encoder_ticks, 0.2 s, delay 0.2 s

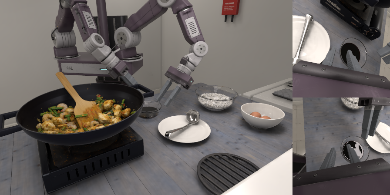R joints -53 43 102 71 35 35, 233 276 982, -25 58 -78, 71 65 26, 36. L joints 72 47 108 42 58 49, 287 409 948, 43 -50 -75, -50 -82 26, 36. Torso joints 720. Camera 1046 539 1282, -89 -24 -38, -25 97 -3
1449,2539,3208,2853,2451,2444,36,2867,2579,3278,2525,2704,2601,36,720

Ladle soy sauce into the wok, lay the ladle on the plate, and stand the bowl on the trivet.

1449,2539,3209,2853,2451,2443,36,2830,2620,3309,2588,2642,2551,36,720
